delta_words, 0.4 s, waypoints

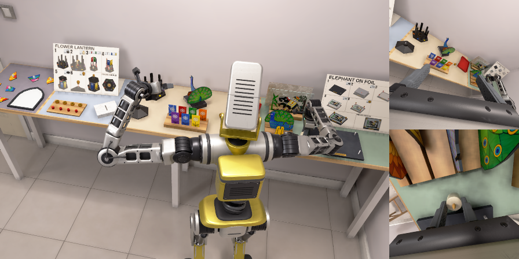R 671 1342 1409, 0 100 0, 18 0 98, 34. L -128 916 1228, 38 51 77, 90 -40 -18, 110. Base. Camera 1376, 2 69 73, 100 -3 0

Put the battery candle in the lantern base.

R left 6 up 47 away 8 close 10
